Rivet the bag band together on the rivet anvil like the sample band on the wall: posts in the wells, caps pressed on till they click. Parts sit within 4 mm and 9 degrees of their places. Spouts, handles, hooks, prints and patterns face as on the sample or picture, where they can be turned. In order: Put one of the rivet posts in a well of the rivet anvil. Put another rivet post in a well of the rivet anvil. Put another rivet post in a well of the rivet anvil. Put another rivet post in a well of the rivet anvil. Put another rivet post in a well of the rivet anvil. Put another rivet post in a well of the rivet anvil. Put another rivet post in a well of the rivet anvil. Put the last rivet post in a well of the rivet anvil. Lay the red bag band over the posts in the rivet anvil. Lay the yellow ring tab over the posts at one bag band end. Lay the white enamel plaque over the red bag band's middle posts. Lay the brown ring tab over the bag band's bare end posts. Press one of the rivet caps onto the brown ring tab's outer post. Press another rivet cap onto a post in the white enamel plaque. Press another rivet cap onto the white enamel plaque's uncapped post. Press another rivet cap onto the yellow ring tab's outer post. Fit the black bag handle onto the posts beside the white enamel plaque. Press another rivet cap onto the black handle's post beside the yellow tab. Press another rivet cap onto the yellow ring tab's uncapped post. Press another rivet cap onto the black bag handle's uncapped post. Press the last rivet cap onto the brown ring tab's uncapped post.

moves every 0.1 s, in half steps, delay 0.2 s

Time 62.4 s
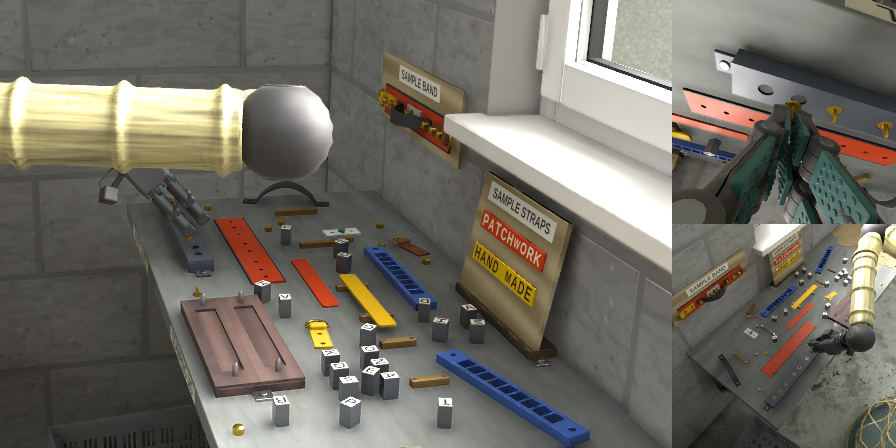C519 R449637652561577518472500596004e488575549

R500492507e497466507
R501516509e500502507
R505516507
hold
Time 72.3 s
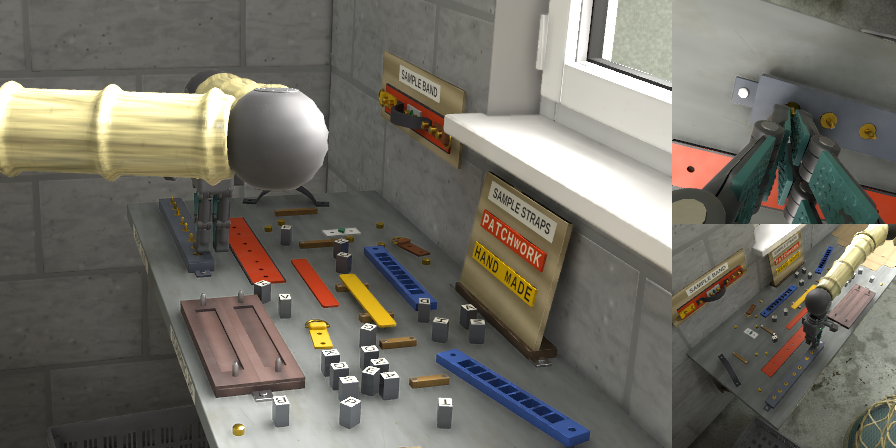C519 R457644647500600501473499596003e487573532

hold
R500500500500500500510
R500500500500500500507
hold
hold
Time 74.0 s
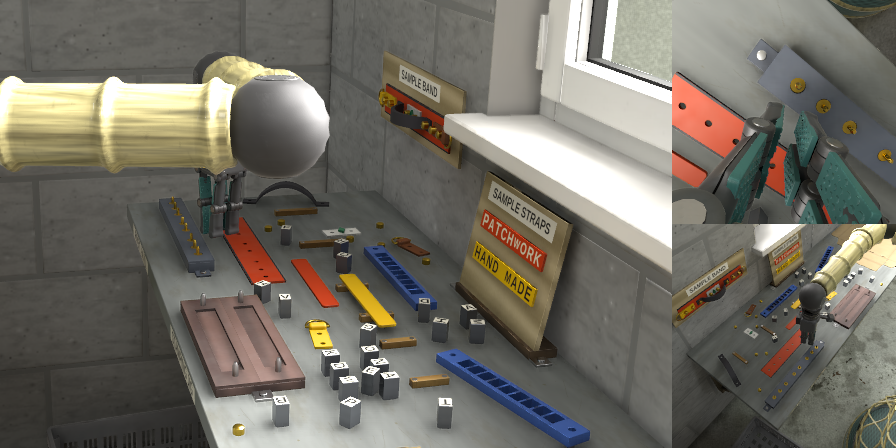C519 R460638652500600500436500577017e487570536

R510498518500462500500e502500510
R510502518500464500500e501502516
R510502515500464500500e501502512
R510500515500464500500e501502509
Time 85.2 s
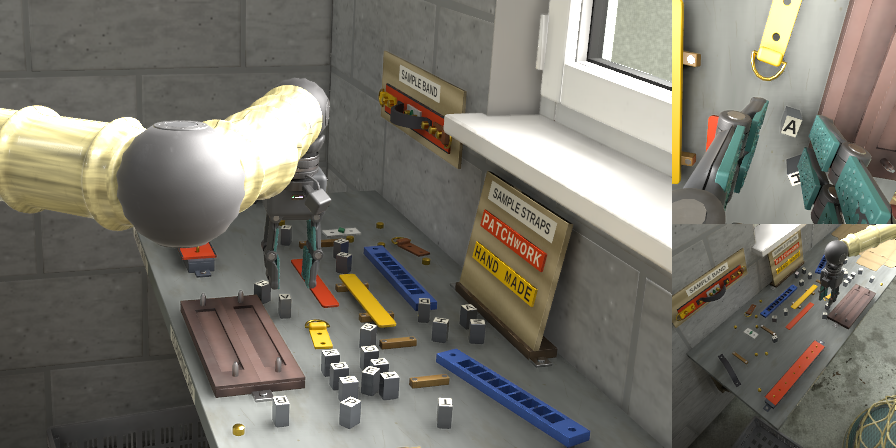C519 R494637593500600501402500482038e465572475

R532520448
R518520473499502498500e487514482
R506512488
hold
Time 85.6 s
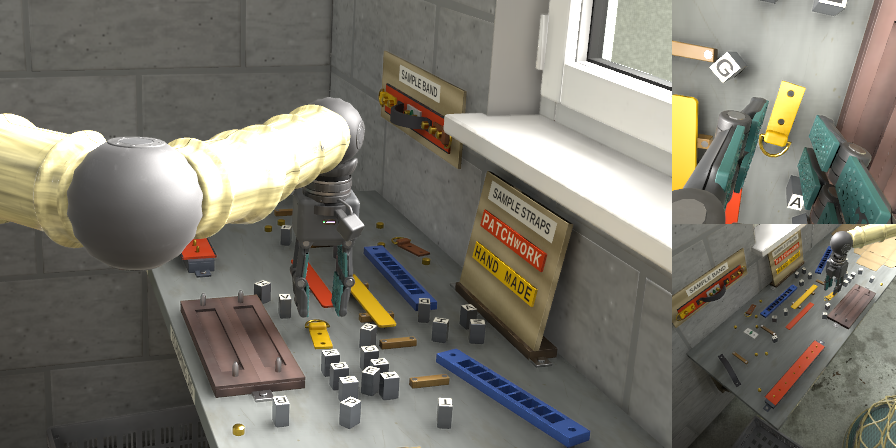C519 R502640579499600501401499483038e460572468

hold
R500498503
hold
hold
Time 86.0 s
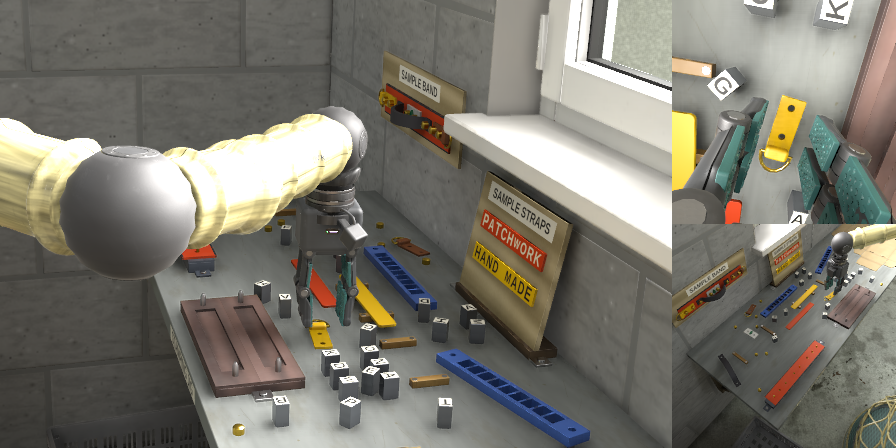C519 R503642578500600501401500484038e459574467

R500498503
hold
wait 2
R497508502
R495516506499502498500
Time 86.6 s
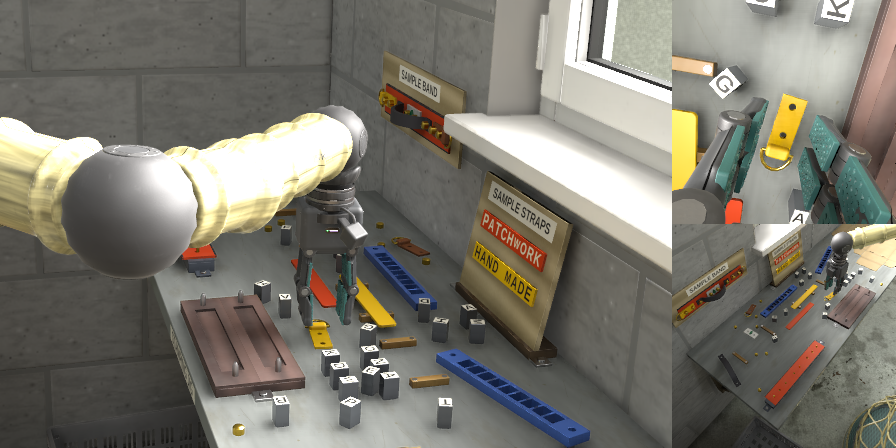C519 R503642578500600501401500484038e459574467

R495524506499504498500
R497526502
R497526500
R498522501
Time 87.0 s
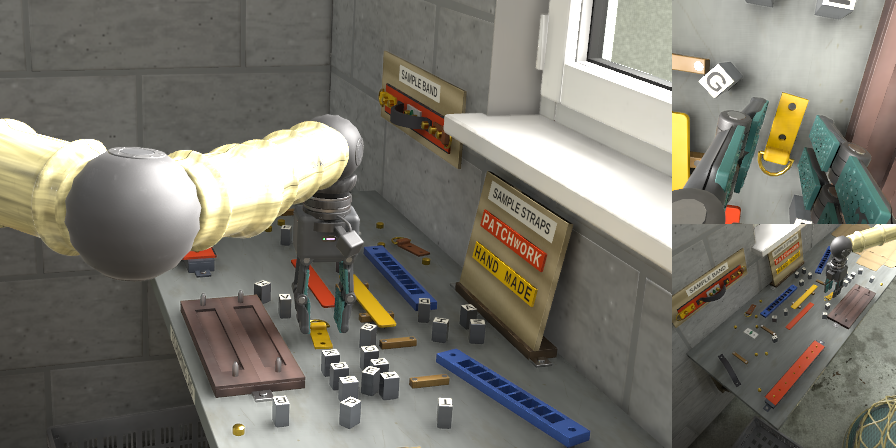C519 R502646579501600500401501486038e460574468

R498516501
R498510501
hold
R500504500
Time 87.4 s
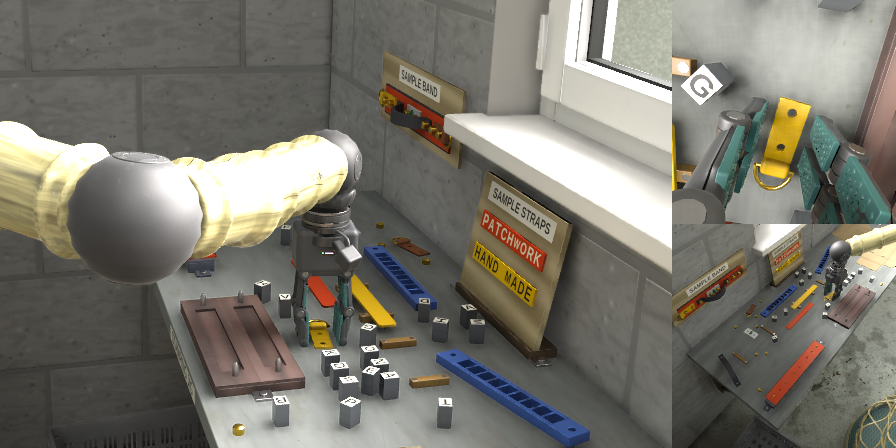C519 R502650579501600500401501486039e460575468

hold
R500504500500500503482
hold
hold
hold
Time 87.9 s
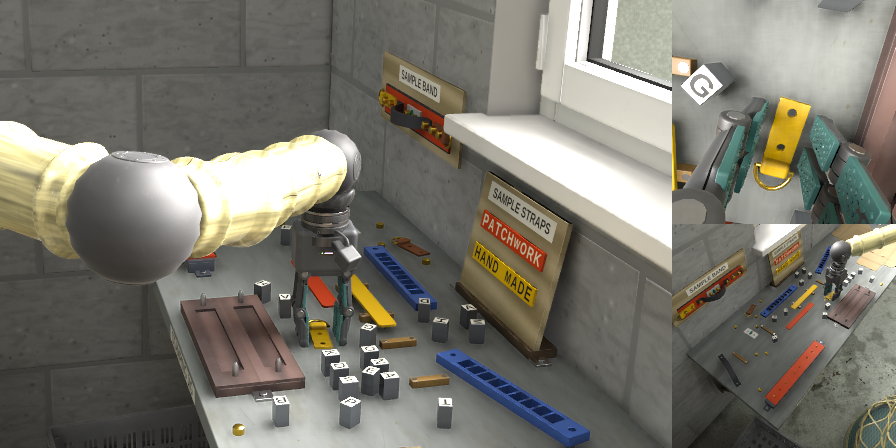C519 R502650579501600500401501486036e460575468

hold
hold
R496488501
R493466505
R491438519e506486508
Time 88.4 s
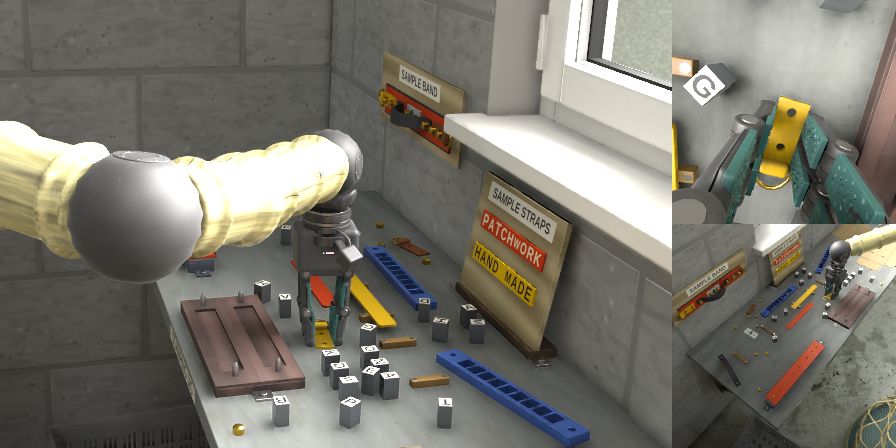C519 R502650579501600500401501486024e460575469

R481422535499498498500e513482515
R468434559e526480533
R457458579500498500500e538482554
R453482589498498501500e545496568
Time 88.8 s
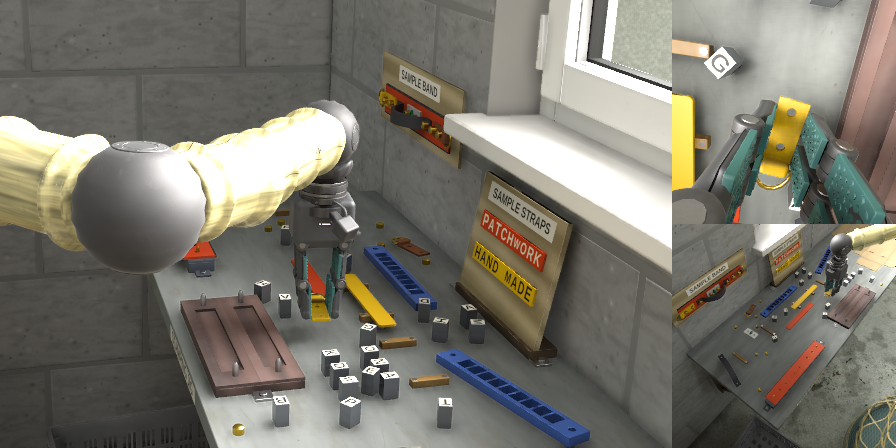C519 R499636584501600500401501485024e463571472

R451492590500496500500
R446502594
R448500593501498502500e542494581
R450498593501498502500e540500582
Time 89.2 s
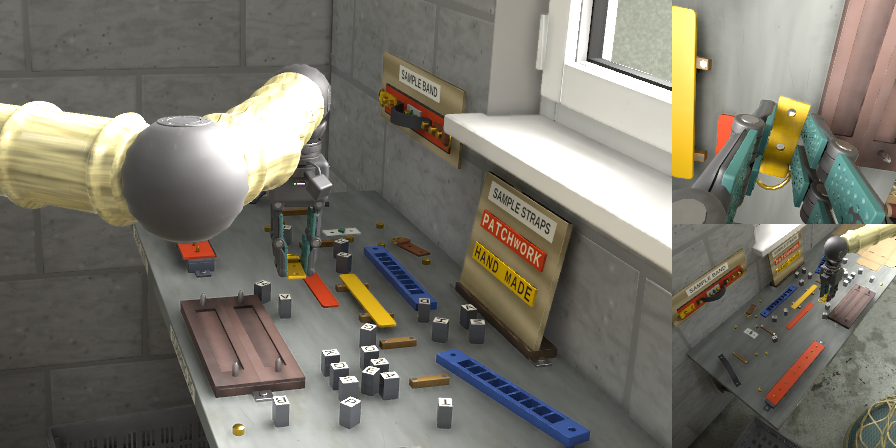C519 R489633603501600500401501483024e472569488

R449500592500496500500e538500586
R449500592e535498592
R449500594500498500500e532496595
R450498593501498502500e527496598
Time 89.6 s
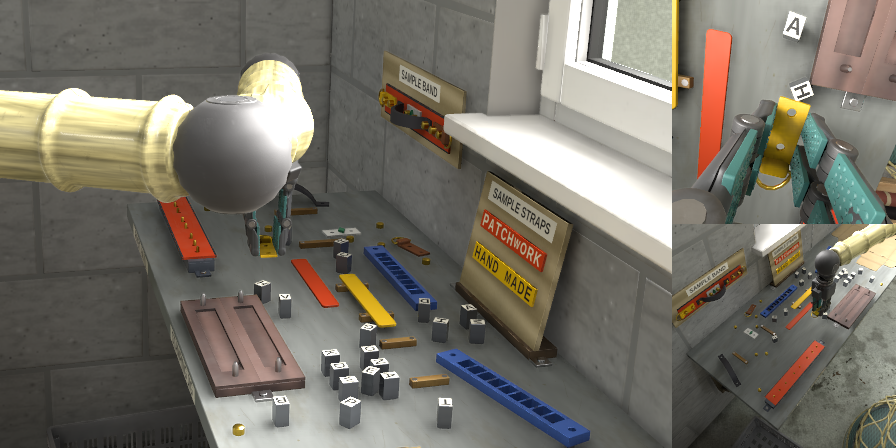C519 R478633624501600499402501481024e481569508

R449498592501496502500e523496596
R449498592e519498597
R449500592502498499500e515500602
R449500592502496499500e511498602
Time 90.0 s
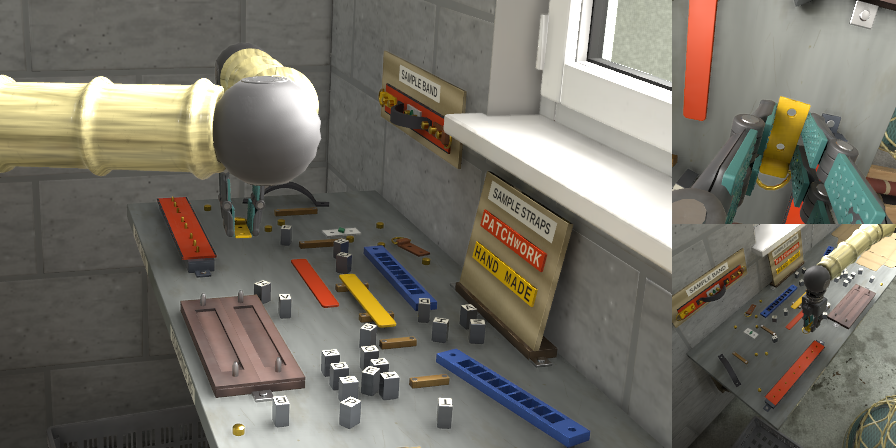C519 R467633644500600499402500479024e486568529

R449498594e506496606
R449500592500498500500e502502601
R449498592e498502602
R449500592502498499500e492500603
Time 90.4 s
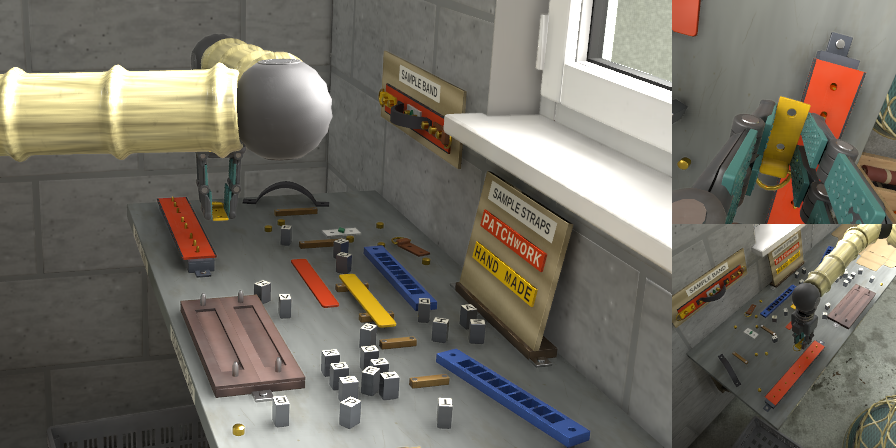C519 R457633662500600499403500477024e488567547

R449500592502496499500e488502601
R450498593e483500602
R449500592501496502500e480502597
R450500589e476502595
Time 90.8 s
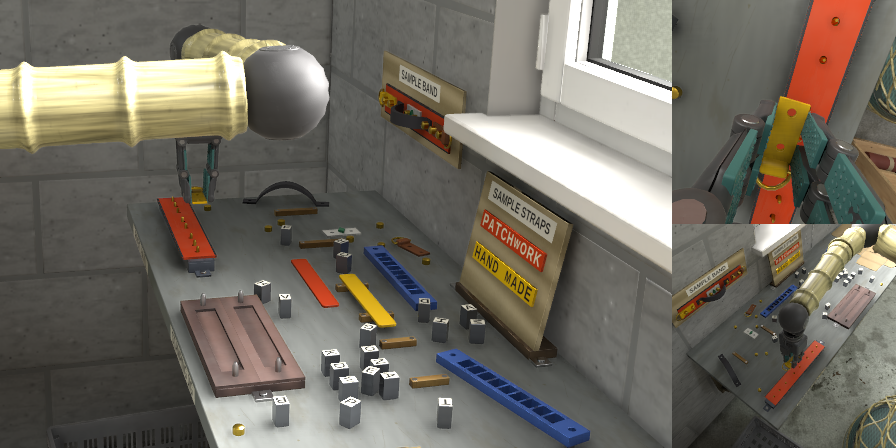C519 R445632684501600499403500475024e485567576

R454500584502498499500e472502593
R464500567502498499500e476498570
R475500542e484498543
R488500518e494506516
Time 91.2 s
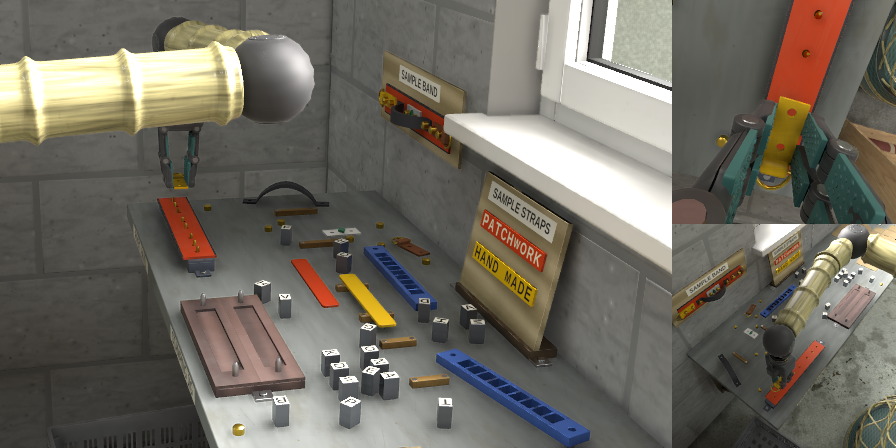C519 R436632701500600499404500473024e481567591

Re500506503
R500500500
hold
hold
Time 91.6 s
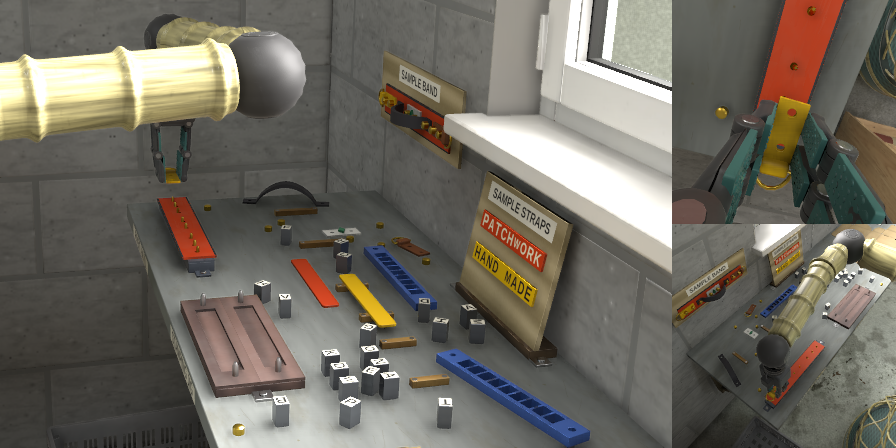C519 R433632707500600500404500473024e478568597

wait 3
R500500497
hold
R500500500
hold
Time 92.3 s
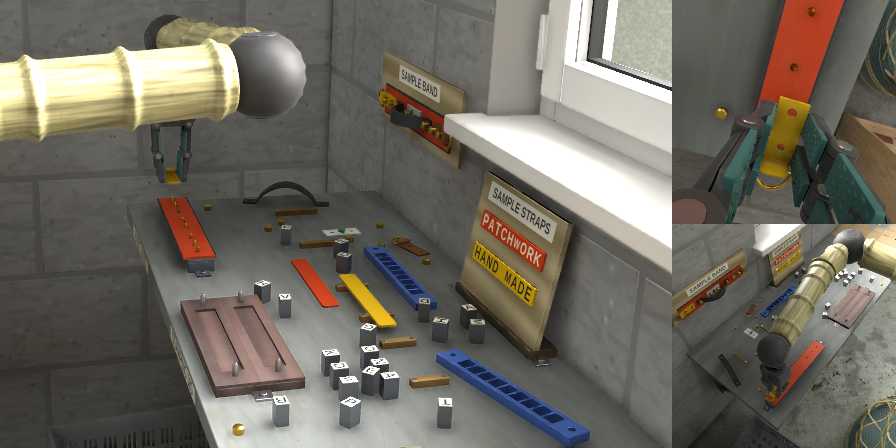C519 R433632707500600500404500473024e479568597

R500510503
R500526503
R501538504
R502542506e504528502
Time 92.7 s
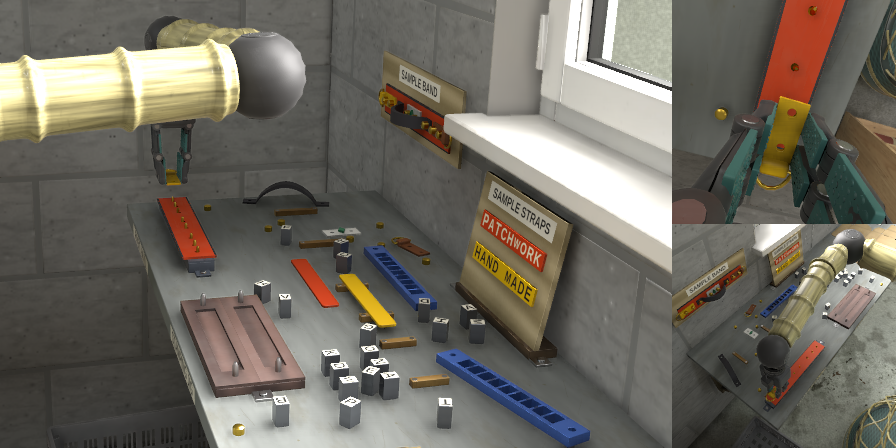C519 R433634707500600500404500473024e479568597

R503534505503500500500
R501524502
R500514500
R498512501
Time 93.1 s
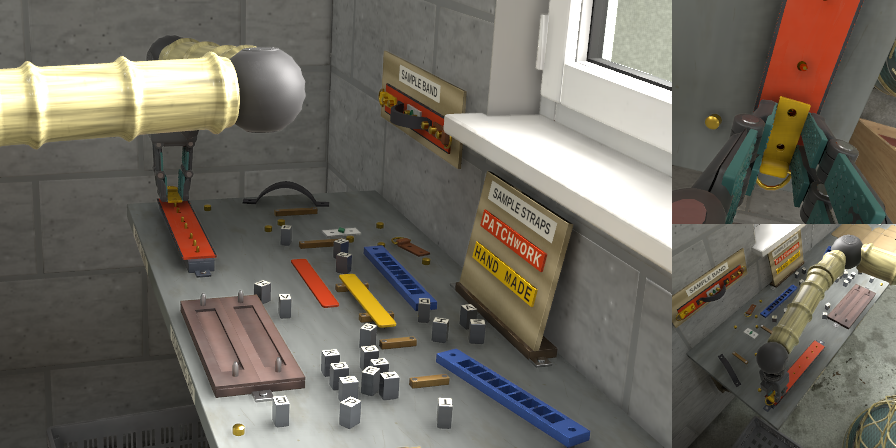C519 R434642708500600501404500473024e478573598

R500510500
hold
hold
R500500500
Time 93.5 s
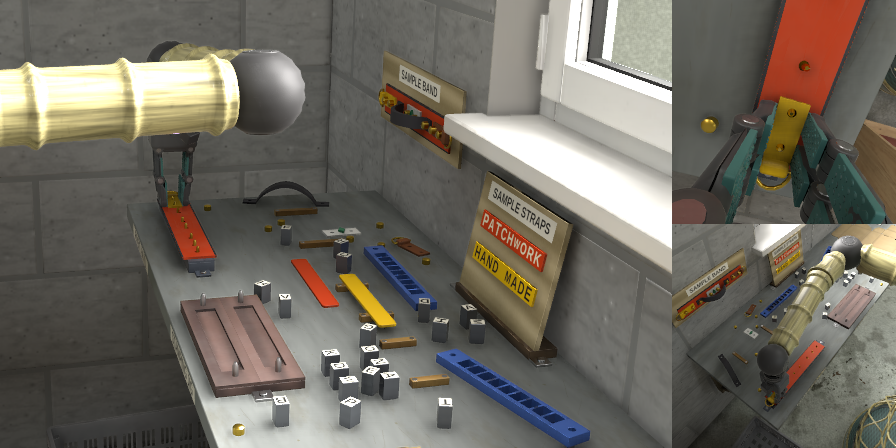C519 R433644708500600501404500473024e478574598

R500498500500500500510
R500498500500500500506
hold
hold
R500496500
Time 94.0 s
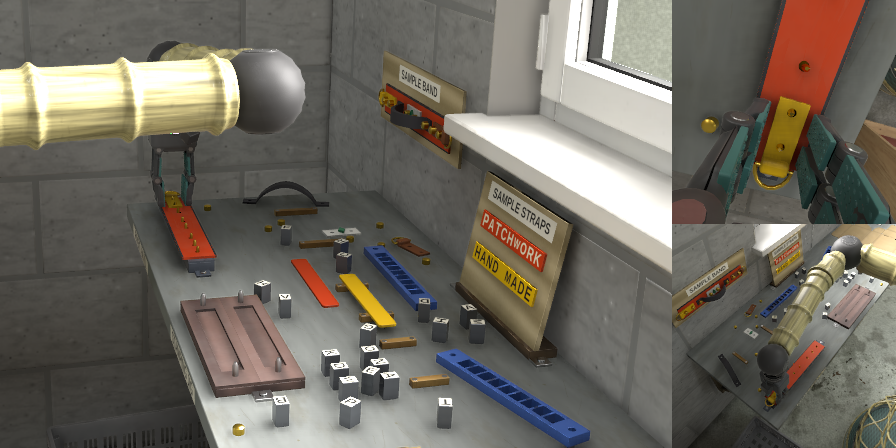C519 R433644708500600501404500473031e478573598

R500482500e503496500
R506470498e505490497
R536474492e508488477
R570484485500498500540e514494464
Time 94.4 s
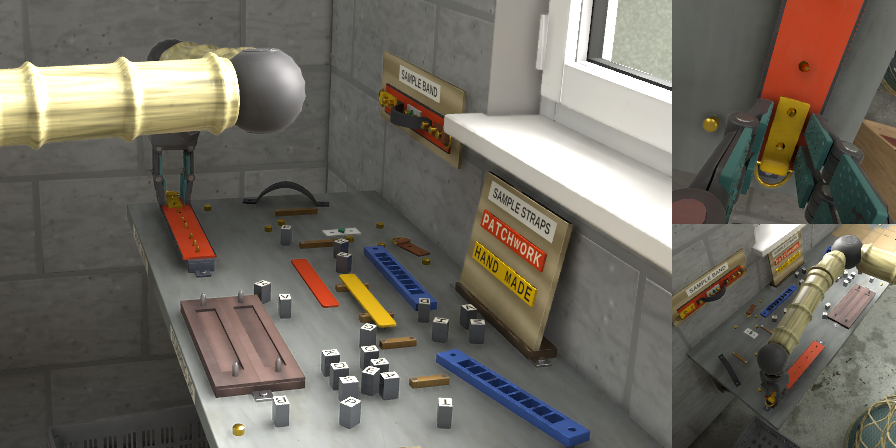C519 R433641708500600501404500473030e479572597

R590494479498498501540e517498451
R597498478500498500540e516496453
R597500478500498500532e513500456
R600498479e511500460
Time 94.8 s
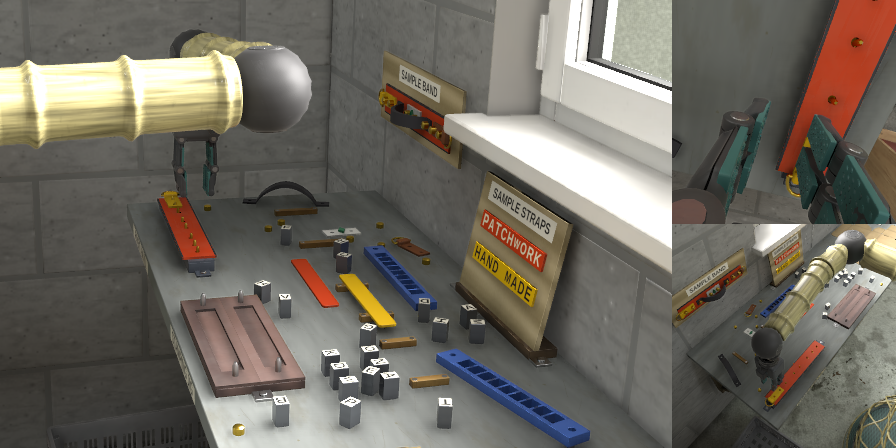C519 R449638704500600501404500472056e482571588

R602500478e511504460
R597500478e509504464
R597500478502498499500e508500465
R599502477e507502471
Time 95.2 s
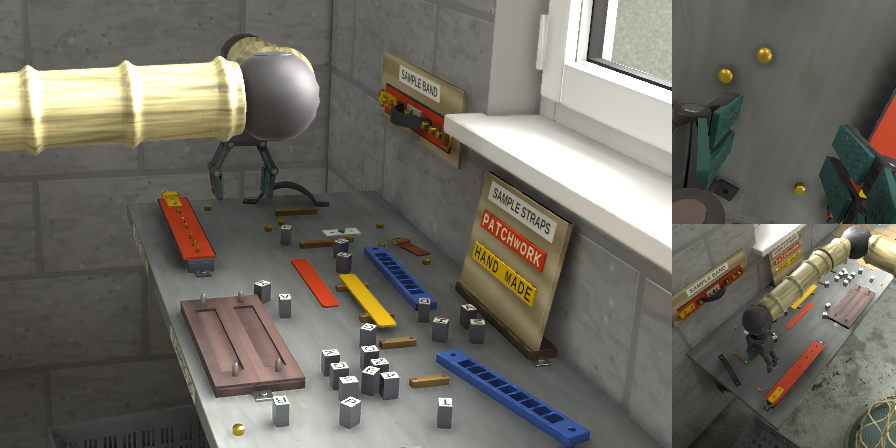C519 R468638700499600500404500471076e484572582

R602496478e506502477
R597498478499498498500e503502481
R593510479e502510486
R589514481
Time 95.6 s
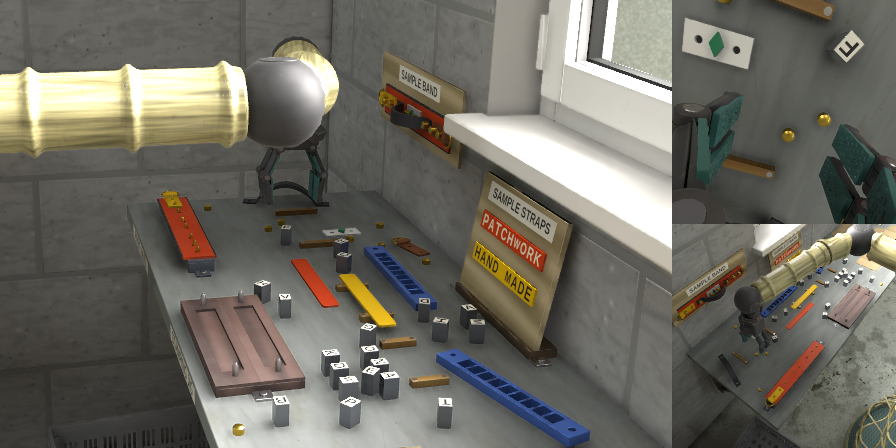C519 R492638694499600501405500470076e485573575

R566518486
R536520492
R515512497502498499500
hold
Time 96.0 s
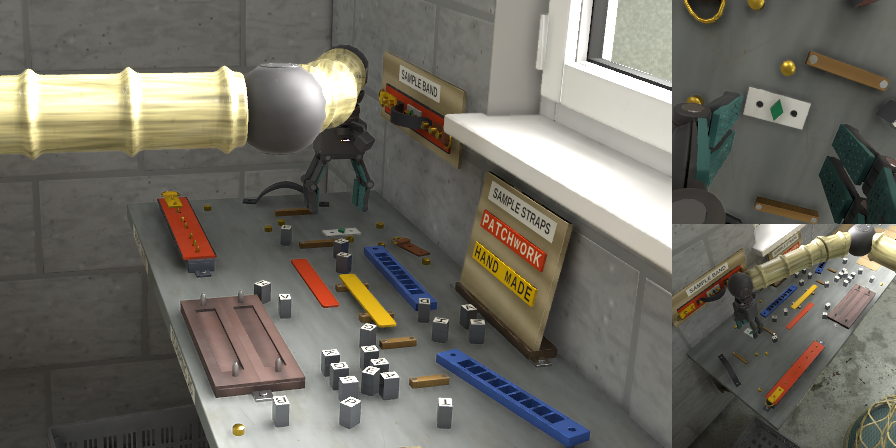C519 R509641690499600500405499469076e486574574

hold
hold
hold
hold
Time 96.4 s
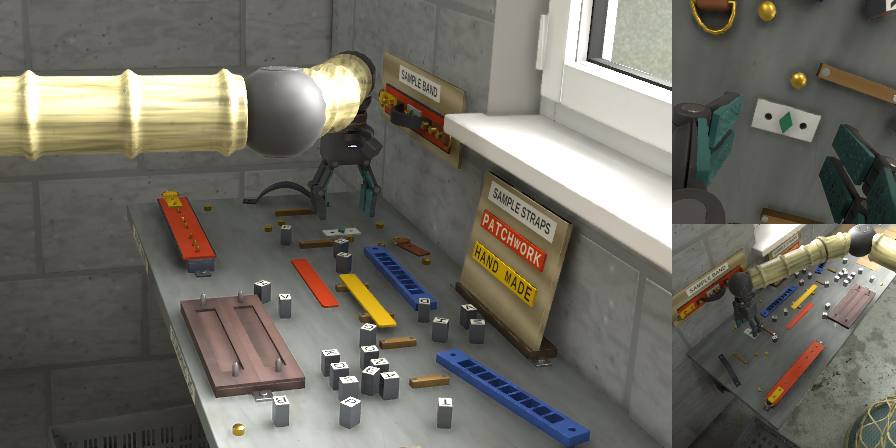C519 R510642690500600501405500468076e486575573

R499508498
R499518498499500498500
R499524498
R499526498
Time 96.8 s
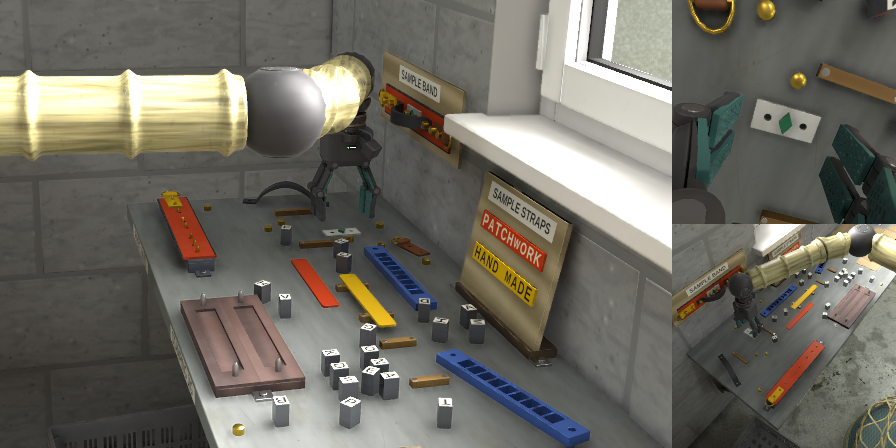C519 R510644690500600501405500468076e486575573

R499526498e500520500
R499524498e500522500
R500518500e500512500
R500510500e501508504
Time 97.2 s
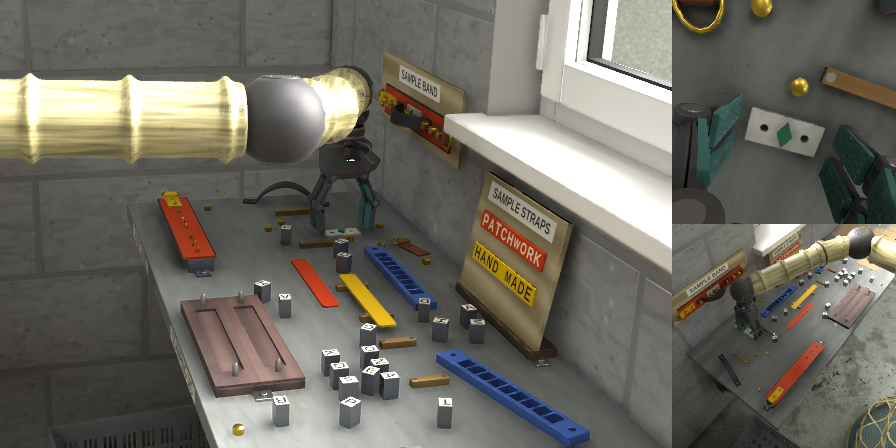C519 R510649689500600500405500468076e486577573

R498504501
hold
hold
R500502500500500500482
hold
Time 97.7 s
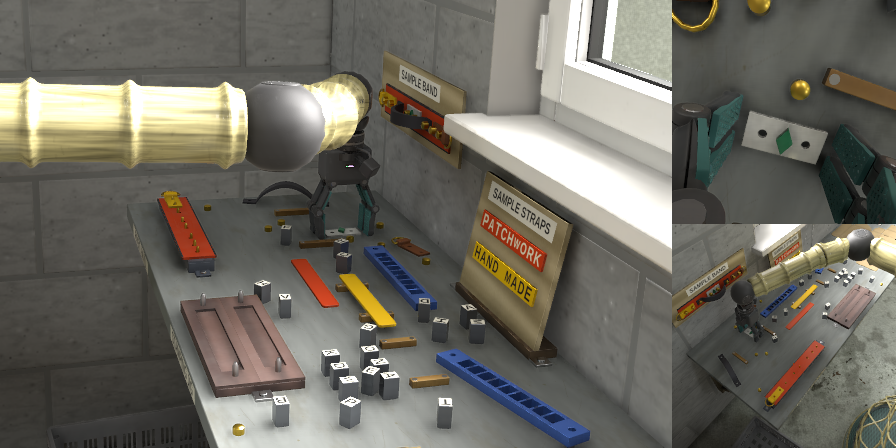C519 R510651689501600500405501469076e486579573

R498502501
hold
hold
hold
R498488501
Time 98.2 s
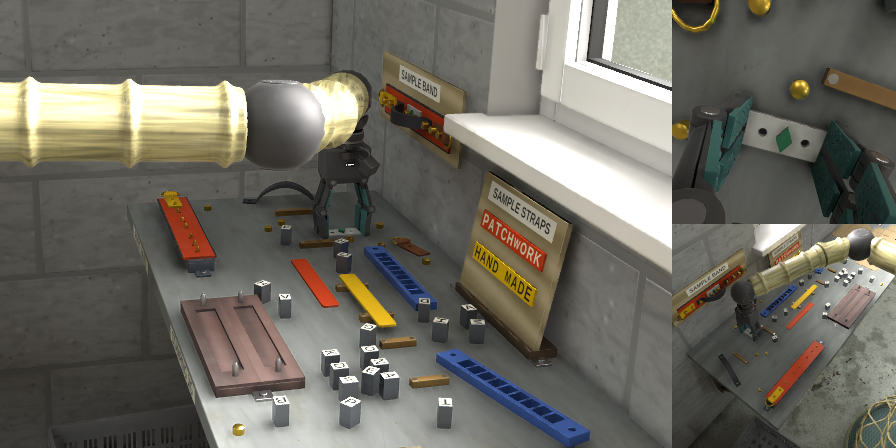C519 R510650689501600500405501469062e486579573

R496468501500502503500
R489448498500514500500e502476496
R479444495500528500500e502474489
R467454491498536501500e502476489
R457466491498538501500e502480489
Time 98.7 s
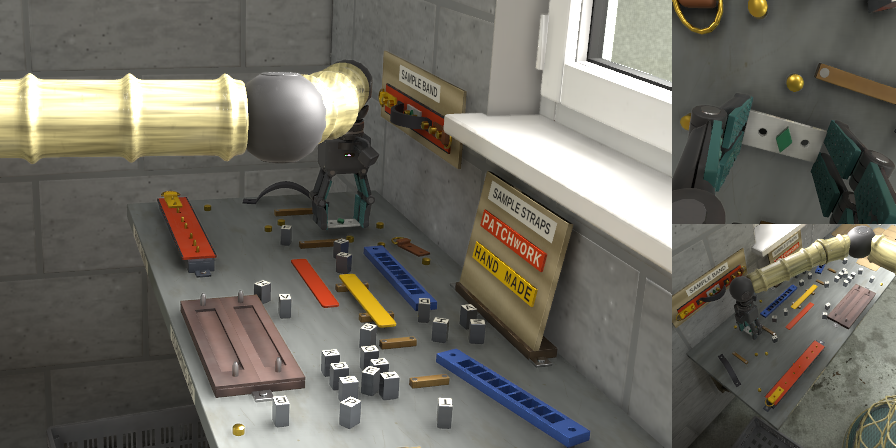C519 R509645690501600500404501473062e486576573

R449478489498538501500e502486482
R444486490500538500500e502492486
R442496490498538501500e502496489
R442500490498538501500e501494492
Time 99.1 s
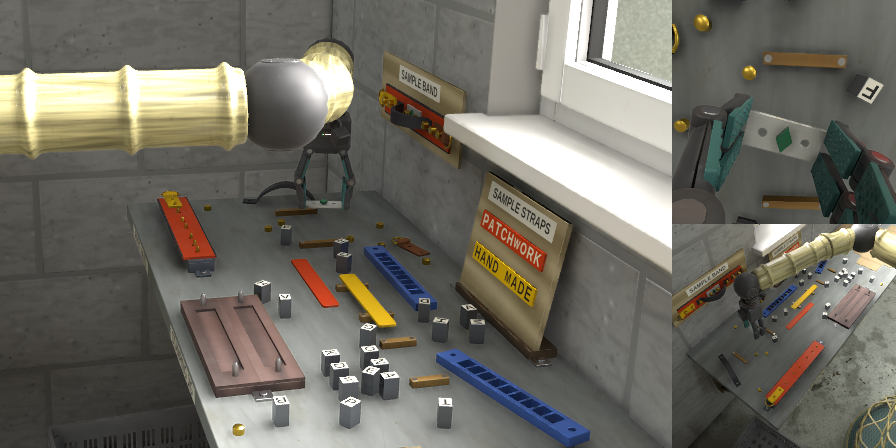C519 R500637688501600500400501500062e486571569

R440502488498538501500e501494487
R440500488500538500500e501500492
R443498488500538500500
R442498490498538501500
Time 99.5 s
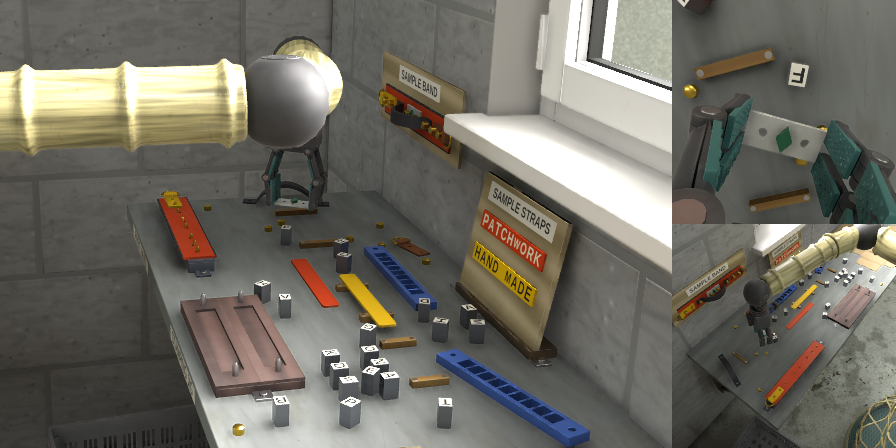C519 R487637685501600500404501529062e487570566

R442502490498538501500e499496496
R444498490500536500500e500500497
R443498488498538501500e500502497
R442496490498538501500e500496500
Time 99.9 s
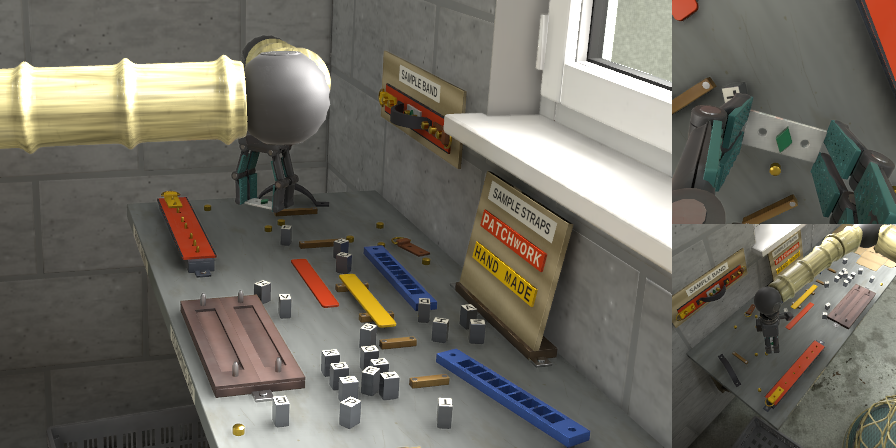C519 R473637683501600500418501558062e487569565

R439504489498538501500e500502500
R443498488500538500500e500494500
R443500488500538500500e500498503
R442500490500538500500e499498506
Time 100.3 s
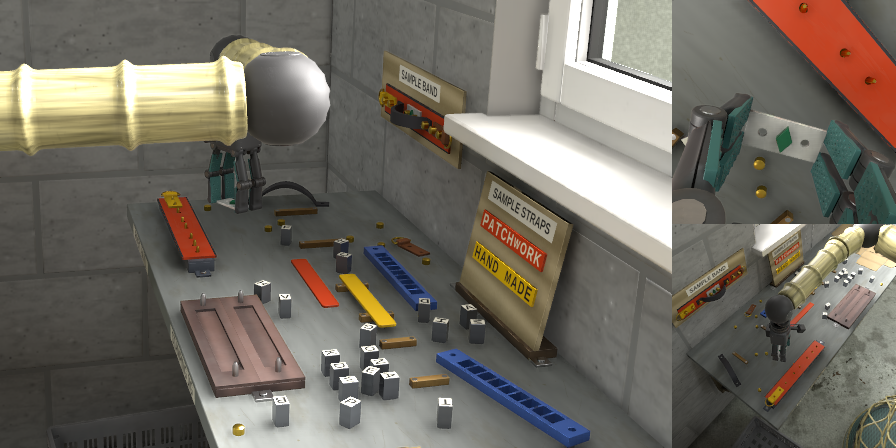C519 R461636681500600500438501579062e487568565

R444502490498536501500e499496508
R446500489498534501500e499494508
R455500492500526500500e499500508
R469502495500516500500
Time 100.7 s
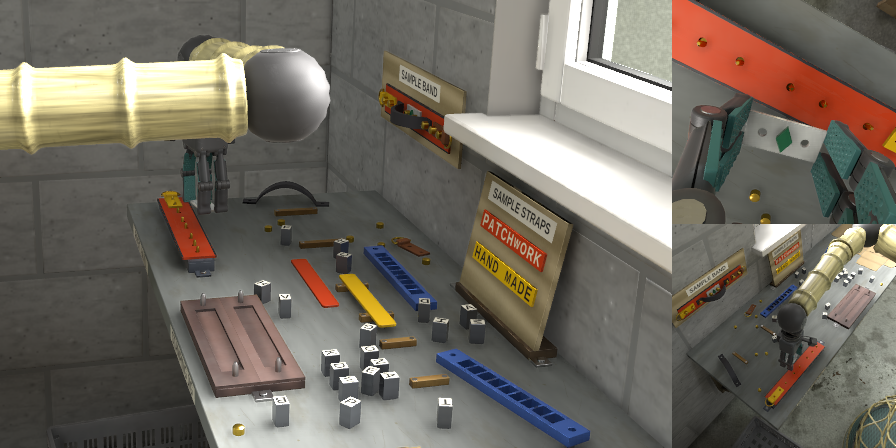C519 R450636678501600500459500591062e487567566

R483502497
hold
R500498500500502500500
hold
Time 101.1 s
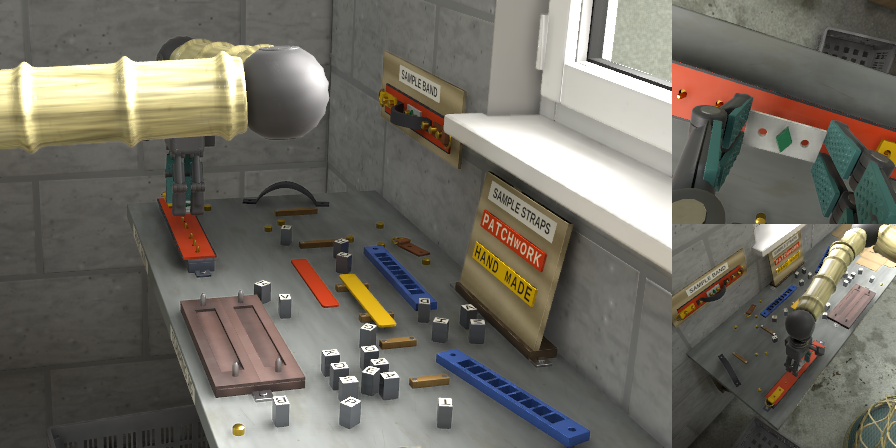C519 R443637677500600500472501596062e486567567

R501500502500500500500
R501502502
R500512503
R498524504
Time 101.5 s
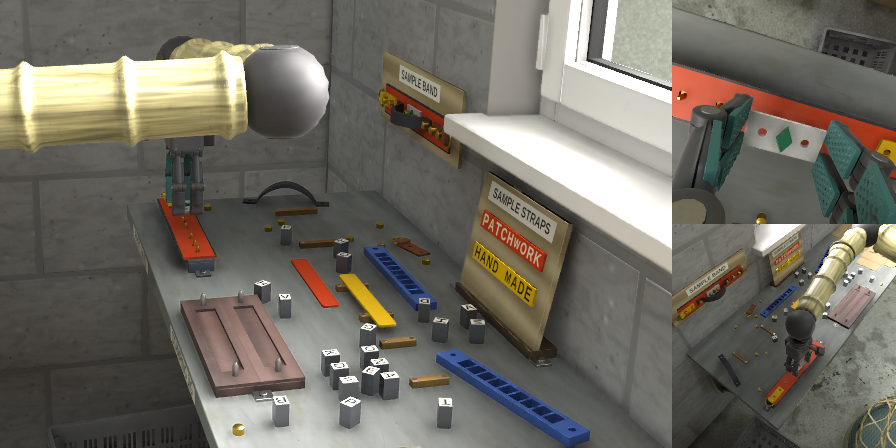C519 R443637677500600500473500596062e486567567

R498528504e501520504
R500524503501500502500
R498518501
R500512500
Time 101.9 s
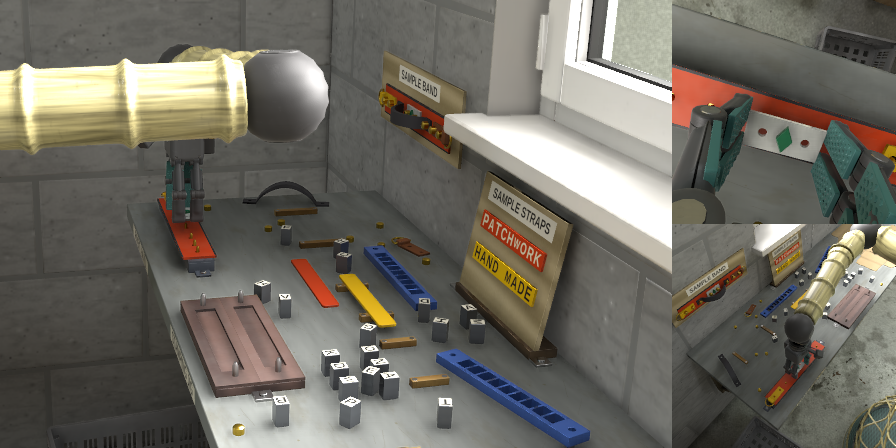C519 R442641678500600499473501596062e486569568

R498510501
R500510500
R500506500
hold
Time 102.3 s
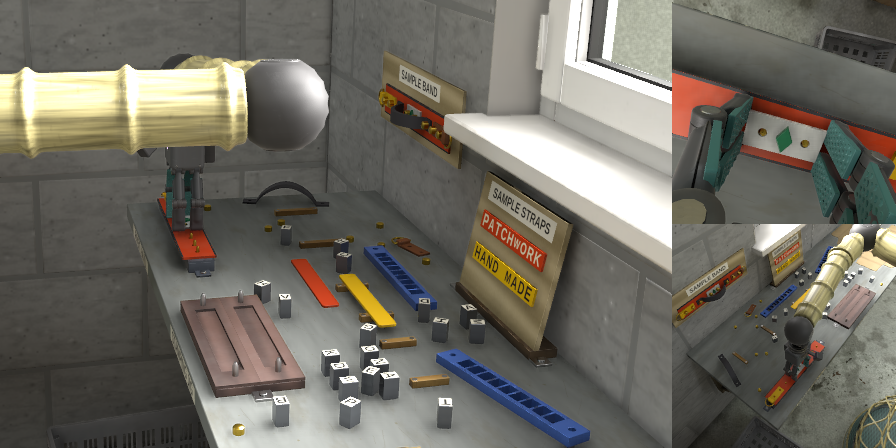C519 R442644678499600500473500596062e486571568

R500504500500500500500
hold
hold
R500500500
